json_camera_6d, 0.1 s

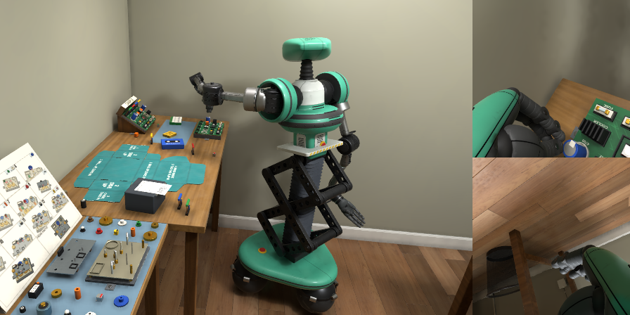R 660 344 2040, 38 41 -83, 55 62 56, 96, tips 15 -12 123, 21 106 124, 4 106 125, -13 107 122, -28 104 102. L -162 -276 2165, -8 91 40, -54 30 -79, 0, tips 16 -44 125, 24 -53 125, 7 -51 126, -10 -43 55, -22 -42 50. Base. Camera 1546, 7 -91 -41
{"right": {"position": [0.660, 0.344, 2.040], "rotation": [-0.742, 0.671, -0.012, 0.550, 0.618, 0.562], "gripper": 0.096, "thumb": [0.015, -0.012, 0.123], "index": [0.021, 0.106, 0.124], "middle": [0.004, 0.106, 0.125], "ring": [-0.013, 0.107, 0.122], "little": [-0.028, 0.104, 0.102]}, "left": {"position": [-0.162, -0.276, 2.165], "rotation": [0.838, 0.277, -0.471, -0.540, 0.295, -0.788], "gripper": 0.000, "thumb": [0.016, -0.044, 0.125], "index": [0.024, -0.053, 0.125], "middle": [0.007, -0.051, 0.126], "ring": [-0.010, -0.043, 0.055], "little": [-0.022, -0.042, 0.050]}, "base": [0.000, 0.000, 0.000]}

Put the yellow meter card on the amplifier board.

{"right": {"position": [0.660, 0.344, 2.040], "rotation": [-0.741, 0.671, -0.012, 0.550, 0.618, 0.562], "gripper": 0.096, "thumb": [0.015, -0.012, 0.123], "index": [0.021, 0.106, 0.124], "middle": [0.004, 0.106, 0.125], "ring": [-0.013, 0.107, 0.122], "little": [-0.028, 0.104, 0.102]}, "left": {"position": [-0.178, -0.270, 2.150], "rotation": [0.901, 0.234, -0.364, -0.426, 0.329, -0.843], "gripper": 0.008, "thumb": [0.016, -0.033, 0.125], "index": [0.025, -0.062, 0.125], "middle": [0.007, -0.061, 0.126], "ring": [-0.010, -0.041, 0.061], "little": [-0.021, -0.041, 0.053]}, "base": [0.000, 0.000, 0.000]}
